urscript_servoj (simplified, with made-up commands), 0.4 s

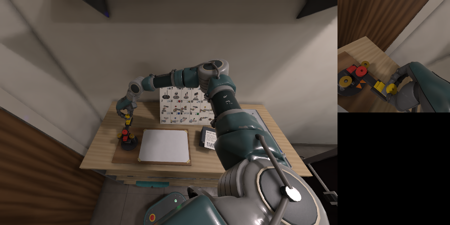R joints 90 35 -108 85 106 -38 -25, 597 -28 176, 0 -1 -100, 42 91 -1, 18, tips 15 31 124, 24 63 125, 7 64 125, -10 40 58, -21 41 52. Torso joints 776. Base. Head -29 50. Camera 122 -40 693, 56 -31 -77, -49 -87 0
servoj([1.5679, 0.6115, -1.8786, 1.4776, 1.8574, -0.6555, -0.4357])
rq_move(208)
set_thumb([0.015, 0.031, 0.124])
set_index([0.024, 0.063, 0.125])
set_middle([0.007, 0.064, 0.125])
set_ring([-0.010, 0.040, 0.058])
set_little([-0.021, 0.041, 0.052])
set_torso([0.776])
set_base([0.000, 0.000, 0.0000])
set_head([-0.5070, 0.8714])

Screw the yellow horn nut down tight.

servoj([1.7090, 0.5949, -2.0756, 1.5956, 1.5614, -0.5056, 0.1836])
rq_move(249)
set_thumb([0.018, 0.059, 0.112])
set_index([0.021, 0.049, 0.120])
set_middle([0.005, 0.048, 0.118])
set_ring([-0.010, 0.041, 0.057])
set_torso([0.773])
set_base([0.000, 0.000, -0.0004])
set_head([-0.5058, 0.8721])
